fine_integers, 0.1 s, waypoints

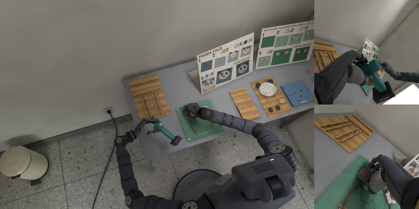R 559 -118 21, 1 13 -99, 100 -4 0, 10, tips 18 29 107, 18 63 109, 7 45 63, -10 42 56, -22 42 51. L 532 129 209, -55 -82 -12, -81 57 -15, 35, tips 15 -24 124, 22 -74 126, 4 -75 125, -13 -75 121, -28 -72 109. Base. Camera 181 314 1440, 35 -19 -92, -50 -87 -1
55948,-11808,2084,-21955,-21133,-1512,983,1778,2899,10690,1761,6279,10857,654,4486,6268,-997,4197,5635,-2162,4171,5124,53153,12896,20916,7099,-16102,8381,3529,1478,-2417,12427,2157,-7407,12584,394,-7486,12548,-1277,-7529,12136,-2754,-7195,10915,0,0,0

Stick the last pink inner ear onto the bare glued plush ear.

55898,-11780,1755,-21959,-21141,-1523,0,1753,3311,10431,1883,5608,10499,655,4488,6260,-950,4074,5751,-2062,4047,5254,53130,12902,20995,7151,-16072,8315,2074,1808,-6520,10629,2095,-5019,11947,427,-6676,12392,-1275,-7010,12034,-2790,-6839,10840,14,-2,-6
